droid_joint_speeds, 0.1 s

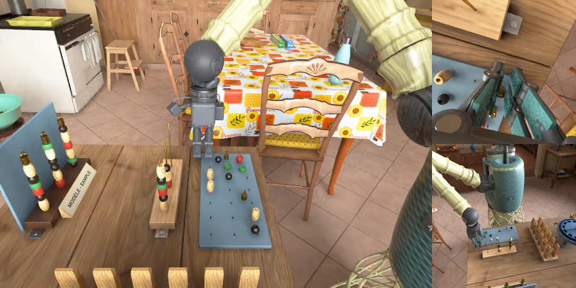R joints 156 44 14 126 -61 -55 46, 578 -328 29, 0 0 -100, -6 -100 0, 12. Torso joints 466. Camera 613 266 427, -10 -84 -54, -100 9 4

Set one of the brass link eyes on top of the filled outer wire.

[0.16, -0.06, 0.25, -0.16, 0.34, -0.36, -0.11, 1.00, 0.005]
